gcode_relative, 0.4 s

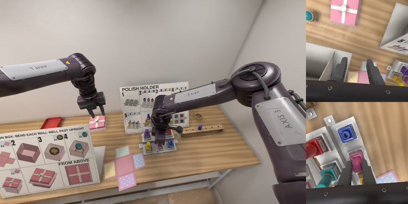R 487 -101 73, 0 0 -100, -96 27 0, 19. L 610 207 214, 0 0 -100, 17 -99 0, 40. Base. Camera 140 -11 699, 73 -11 -68, -14 -99 0

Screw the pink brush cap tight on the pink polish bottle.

T1 G91 G1 X0.3 Y-0.5 Z0.0 A0.2 B0.0 C-8.3 S0.4
T2 G91 G1 X0.0 Y0.3 Z-0.1
